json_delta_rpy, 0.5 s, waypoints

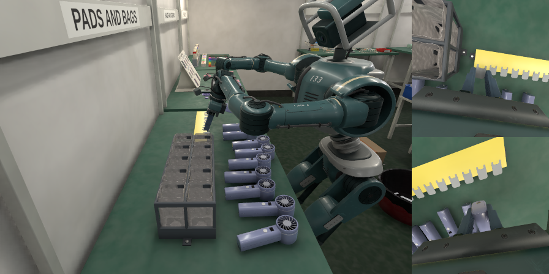R 431 -310 924, 5 0 -100, -5 -100 -1, 29. L 498 -30 933, 33 -2 -94, -7 -100 0, 22. Base. Camera 483 903 1351, 2 -89 -45, -100 -1 -2

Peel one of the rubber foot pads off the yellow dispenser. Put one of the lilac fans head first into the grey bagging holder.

{"right": {"position": {"x": 15.4, "y": 98.3, "z": 79.8}, "rotation": {"roll": -0.4, "pitch": -14.4, "yaw": 0.3}, "grip": 0.18}, "left": {"position": {"x": 7.6, "y": 26.5, "z": 76.1}, "rotation": {"roll": 0.2, "pitch": 1.4, "yaw": -8.7}, "grip": 0.15}, "base": {"forward": -0.2, "left": 0.0, "turn_left": 0.0}}
